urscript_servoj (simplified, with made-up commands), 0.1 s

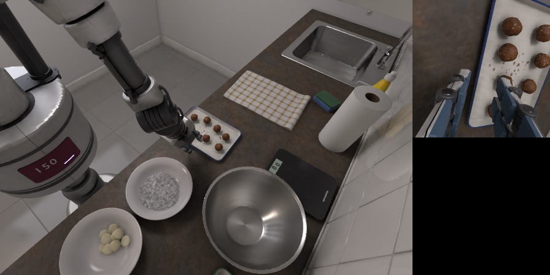R joints -29 48 111 -108 -23 140, 414 327 73, 0 43 -90, -3 90 43, 35. Torso joints 216. Camera 686 27 663, -34 48 -81, 78 62 4
servoj([-0.5136, 0.8456, 1.9303, -1.8921, -0.4050, 2.4506])
rq_move(181)
set_torso([0.216])

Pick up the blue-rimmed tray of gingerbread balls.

servoj([-0.5105, 0.8619, 1.9041, -1.9654, -0.4243, 2.4913])
